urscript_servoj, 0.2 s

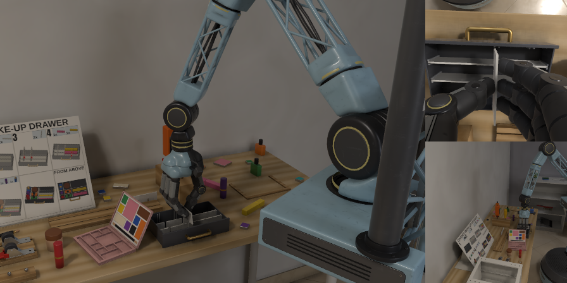R joints 14 39 17 124 -27 24 -41, 569 12 87, -5 0 -100, 40 92 -2, 0, tips 0 -12 175, 30 9 178, 0 10 177, -30 10 178. Torso joints 537. Base. Camera -289 972 782, 58 -73 -36, -78 -63 3
servoj([0.2364, 0.6773, 0.2991, 2.1669, -0.4633, 0.4134, -0.7237])
rq_move(255)
set_thumb([0.000, -0.012, 0.175])
set_index([0.030, 0.009, 0.178])
set_middle([0.000, 0.010, 0.177])
set_ring([-0.030, 0.010, 0.178])
set_torso([0.537])
set_base([0.000, 0.000, 0.0000])

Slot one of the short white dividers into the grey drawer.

servoj([0.2291, 0.6784, 0.2924, 2.1649, -0.4673, 0.4119, -0.7174])
set_thumb([0.000, -0.003, 0.171])
set_index([0.030, 0.002, 0.176])
set_middle([0.000, 0.004, 0.174])
set_ring([-0.030, 0.003, 0.175])
set_base([0.000, 0.000, -0.0003])
